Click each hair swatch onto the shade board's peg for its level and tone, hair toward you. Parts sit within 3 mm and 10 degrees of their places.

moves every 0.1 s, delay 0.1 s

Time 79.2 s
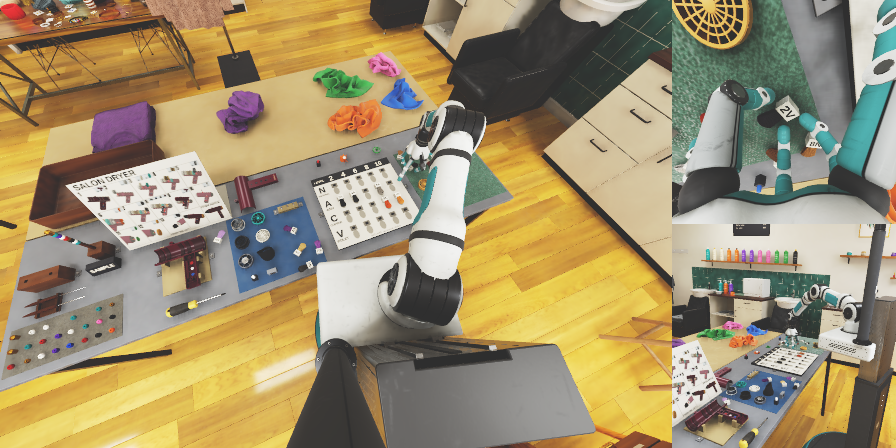C564 R591715435500600500445500583043t500469647i612463629m517523647r483523647l388463629e567593356

hold
hold
R499499499
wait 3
Rt500513503m494493501r506493501
Rt500519498m491488496r508488496
Rt500521496m491487495r509488496
Rt500527487m489485491r510486493
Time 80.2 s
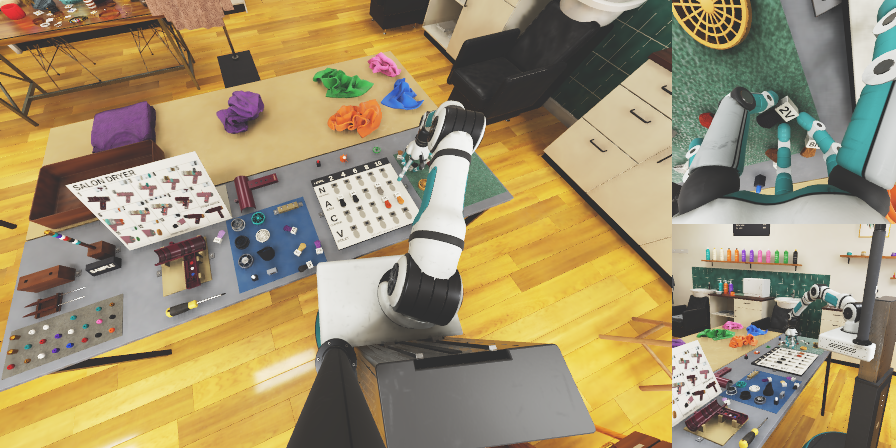C564 R591715435500600500445500583028t500479649i612463629m513519647r487518647l388463629e567593356

Rt500527486m490484490r510487492
Rt500528485r510485491
Rm491481489r509484490
hold
Rr509483489
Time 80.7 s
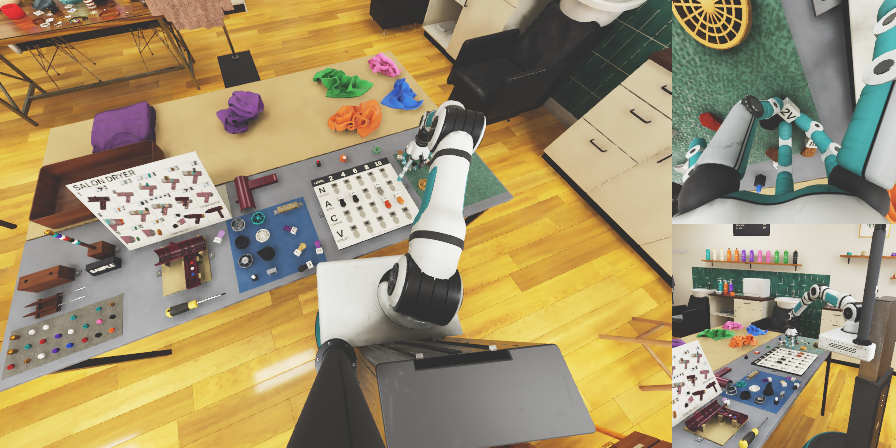C564 R591715435500600500445500583023t500485648i612463629m512520647r490517646l388463629e567593356

Rt500525484
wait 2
R499493499
R499485498
R497477496500502500500
R493473491500505500500
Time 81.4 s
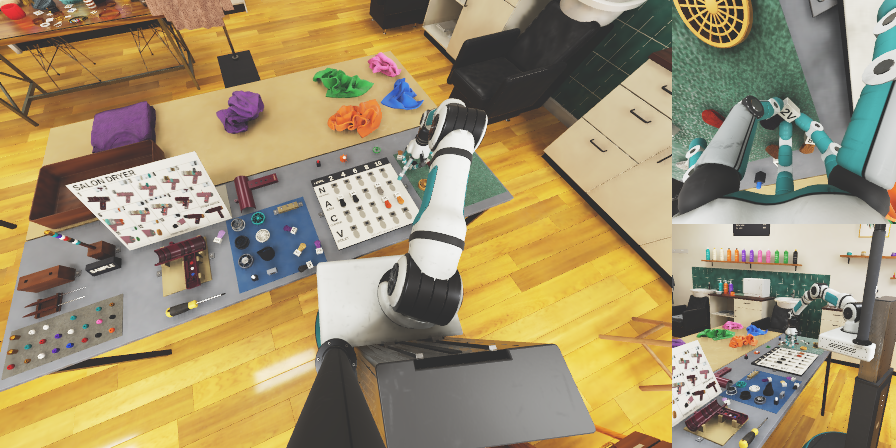C564 R590713435500600500445500583023t500485648i612463629m512520647r491517646l388463629e567590355

R483473479500513500500
R472478467500521500500
R463487457500527500500
R459494452500530501500
R457498450500532501500
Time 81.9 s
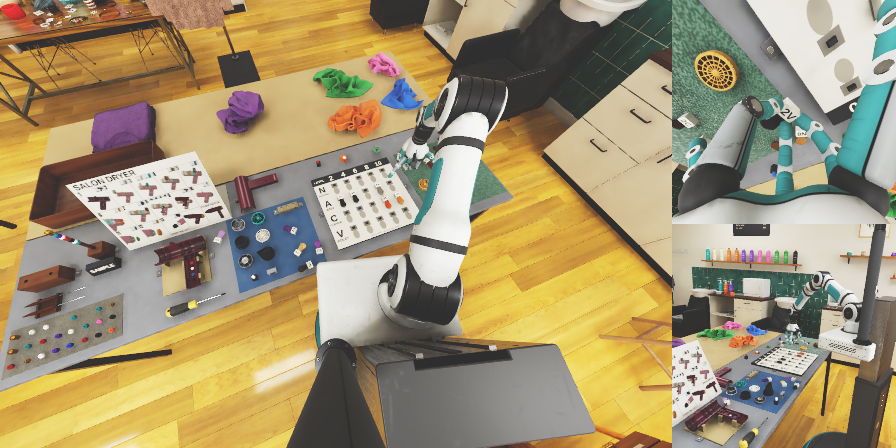C564 R579701422501600501472500596023t500485648i612463629m512520647r491517646l388463629e561570348

R456500449499532500500
R456500448499532500500
R457500449500532501500
R457499449500533501500
R457499449499533501500
